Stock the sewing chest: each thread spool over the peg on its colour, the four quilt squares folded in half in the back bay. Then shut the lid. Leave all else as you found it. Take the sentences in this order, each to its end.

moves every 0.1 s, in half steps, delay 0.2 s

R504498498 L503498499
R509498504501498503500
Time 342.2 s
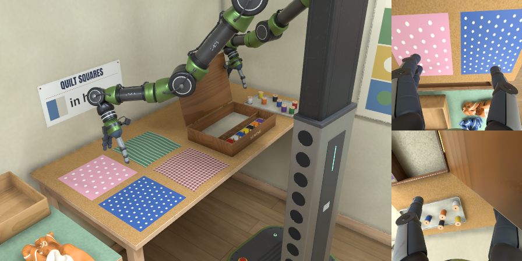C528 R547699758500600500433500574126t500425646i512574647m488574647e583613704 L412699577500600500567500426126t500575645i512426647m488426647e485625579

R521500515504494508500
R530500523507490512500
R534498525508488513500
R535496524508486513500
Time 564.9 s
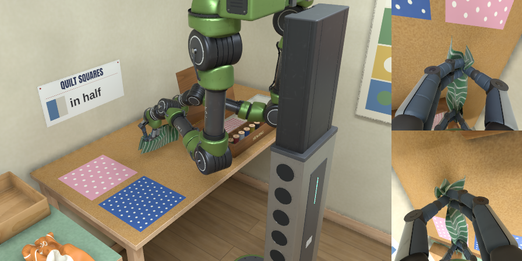C528 R467706648473594523572535440000t500479643i512492642m488493643e577670599 L439706617474594523429465561000t500520643i512506644m488506644e508670517

R487538515508500509500 L485538511506500508500
R499536504 L496538502505500507500
R514536491 L509536490
R526536480 L523536477503498503500
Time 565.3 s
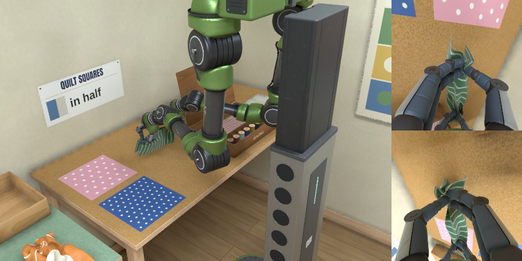C528 R463712652469591526570541442000t500479643i512492642m488493643e574670599 L435712620469591527430459559000t500520643i512506644m488506644e507670519

R535536472501502501500 L532536470
R541536469 L538536467
R541534469 L538534467500500500500
R539534471499500499500 L535534467499500499500
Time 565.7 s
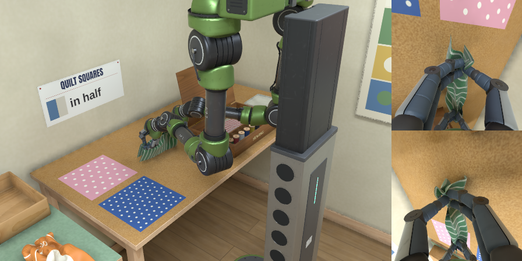C528 R466718649468591527570542442000t500479643i512492642m488493643e578670598 L438718617468591528431457558000t500520643i512506644m488506644e509670516

R538532472 L535532467497500497500
R538532472498500496500 L535532467
R539530471 L536530468498500496500
R541530469497502497500 L536528468
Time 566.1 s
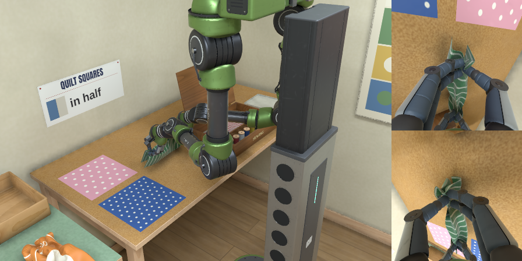C528 R472723644468591527570542442000t500479643i512492642m488493643e584670596 L444723613468591527431458559000t500520643i512506644m488506644e512670511

R541528469497502497500 L538528467498498496500
R539526468 L536526465497498497500
R539524468497500497500 L536526465497498497500
R541524469498500496500 L538526464497500497500
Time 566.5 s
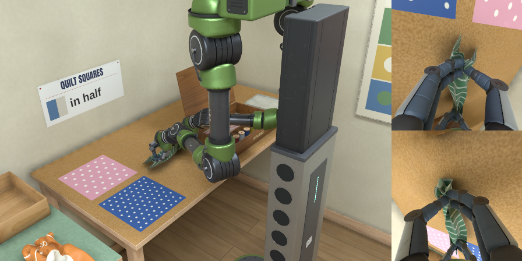C528 R477728639470592526570540441000t500479643i512492642m488493643e589670595 L450728608470592526430460559000t500520643i512506644m488506644e514670506

R542524468497500495500 L539524465497500497500
R542524468 L540522464496500496500
R543520466497500497500 L540520464
R543518466497500497500 L540518464
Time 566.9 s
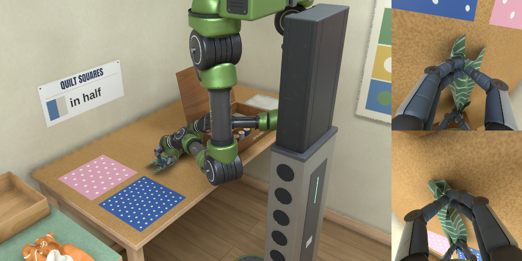C528 R483732634471593524571538441000t500479643i512492642m488493643e594669594 L456732603471593525429462560000t500520643i512506644m488506644e515669501

R545514465 L540514464497500497500
R543512466 L542512462
R546512466499502499500 L542510462
R545510468497502497500 L540512461
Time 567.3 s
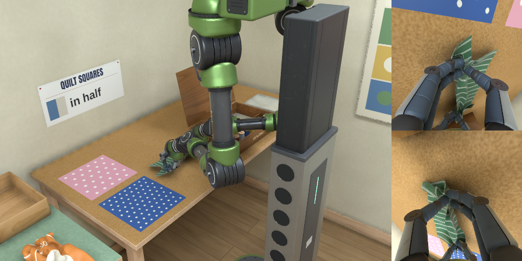C528 R490734629473593523572536440000t500479643i512492642m488493643e600668594 L462734598473593523429464561000t500520643i512506644m488506644e517668495

R539508471 L535510467499498499500
R531504477 L528508471
R522504485 L519504482
Li500517489
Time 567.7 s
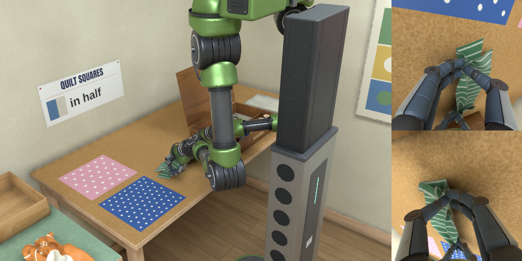C528 R496736624473594522572535439000t500479643i512492642m488493643e606667595 L468736592473594523429465561000t500520643i512506644m488507643e517667489

hold
L501502496499500499500
hold
hold
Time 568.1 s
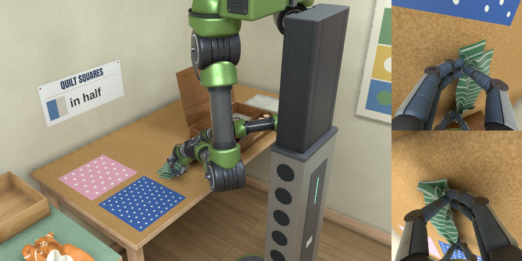C528 R497736623474594522572534439000t500479643i512492642m488493643e608667596 L470736591473594523428465560000t500520643i512506644m488507643e517666487

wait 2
Rt500521491i500490493m500488492 Lt500479491i500513491m500512492
Rt500512497i500506500m500505499 Lt500489497i500496499m500495499
Rt500500502i500524504m500523503 Lt500501501i500477502m500477502
Rt500494503i500529505m500528503 Lt500507503i500473503m500472503
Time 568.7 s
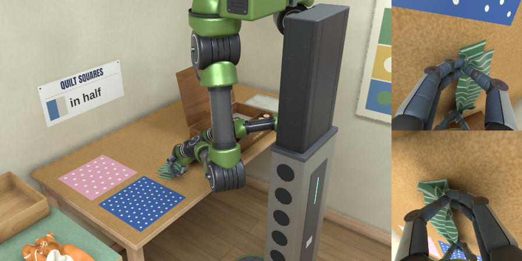C528 R497736622474594522572534439000t500479643i512492642m488493643e608667596 L470736591474594522429466561000t500520643i512506644m488507643e517666487

Rt500490503i500528503m500528502 Lt500511503i500474502m500472502
Rt500494501i500515501m500515501 Lt500507502i500486501m500485501
L501500499t500502501i500492501m500492501
Ri500506501m500506501 Li500494501m500495501
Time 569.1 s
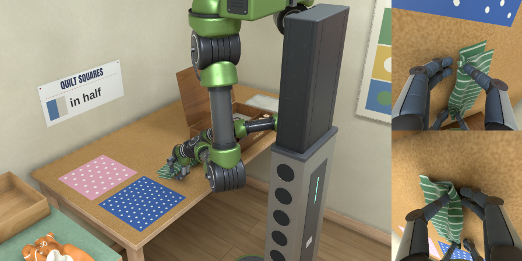C528 R498736623474594522572534439025t500476645i512518646m488518646e608667596 L470736591474594522428466561024t500524645i512482646m488482646e517666487

Li500494501m500494502
Ri500506502m500506502 Li500493502
Ri500507502m500506502 Li500493502m500494502
Rm500507502 Li500493502m500493502
Ri500507502m500507502 Li500493502m500493502
Li500492502
R505502497i500508502m500508502 L504502496m500493502
R509492492498500496500 L509494492500500497500i500492502m500492502
R515480486497500495500i500508502m500508502 L515482486497500495500i500492502
